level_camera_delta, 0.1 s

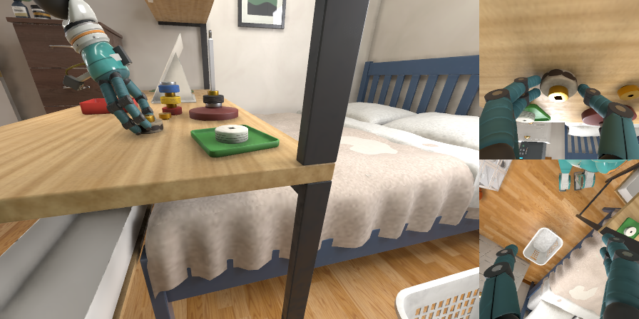R 270 -256 20, 0 100 0, -83 0 56, 126, tips 0 -75 146, 12 74 147, -12 74 147. L -197 85 412, 43 90 5, -13 1 99, 57, tips 0 38 146, 12 -36 146, -12 -37 147. Base. Head 34 23. Camera 107, 0 39 92, 100 0 0

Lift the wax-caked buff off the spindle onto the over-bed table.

L500500500500500500516t500507500i500489500m500493500 E499500
